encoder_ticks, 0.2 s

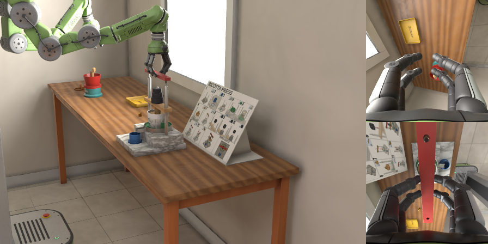R joints 18 32 62 18 120 147 -78, 604 -373 1095, -1 -1 -100, -100 0 1, 22, tips 18 -18 146, 18 20 146, -18 20 146, -18 -18 146. L joints 18 -3 76 62 66 -155 39, 546 351 1131, 32 11 -94, -94 17 -30, 20, tips 18 18 147, 18 -18 146, -18 -18 146, -18 18 147. Torso joints 774. Base. Camera -260 -2352 1540, 43 85 -30, 89 -45 0
2258,2418,2753,2249,3411,3725,1157,22,18,-18,146,18,20,146,-18,20,146,-18,-18,146,2256,2013,2915,2754,2795,289,2487,20,18,18,147,18,-18,146,-18,-18,146,-18,18,147,774,0,0,2048

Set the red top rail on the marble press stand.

2257,2405,2742,2268,3421,3713,1168,7,18,3,137,18,-12,130,-18,-11,131,-18,11,131,2256,2014,2914,2753,2795,289,2487,20,18,18,147,18,-19,146,-18,-18,147,-18,18,147,774,0,0,2048
